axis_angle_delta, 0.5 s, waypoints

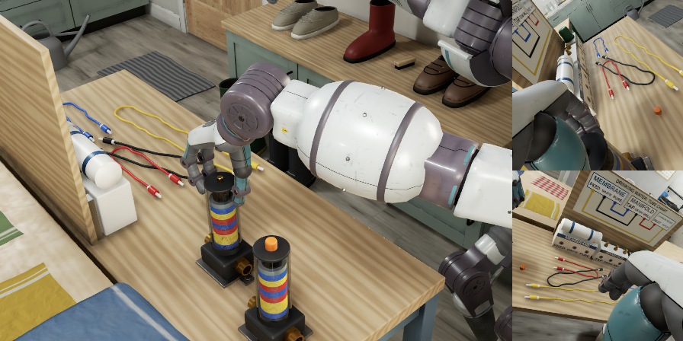R 449 -401 344, 0 0 -100, 99 -16 0, 119, tips 21 -14 152, 30 130 154, 6 130 155. L 811 -51 180, 0 0 -100, -35 94 0, 50, tips 22 -22 153, 30 -91 155, 6 -93 155. Camera 1127 786 859, -34 -74 -59, -89 45 -5

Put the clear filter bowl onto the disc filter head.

right position: 0.1 0.0 0.0; rotation: 0.07 0.98 0.19 0.1; thumb: 0.0 0.0 0.0; index: 0.0 0.0 0.0
left position: 0.0 0.4 -0.3; rotation: 0.00 0.01 -1.00 53.0; gripper: 3.5; thumb: 0.0 -1.5 -0.2; index: 0.0 0.9 -0.1; middle: 0.0 0.5 -0.1
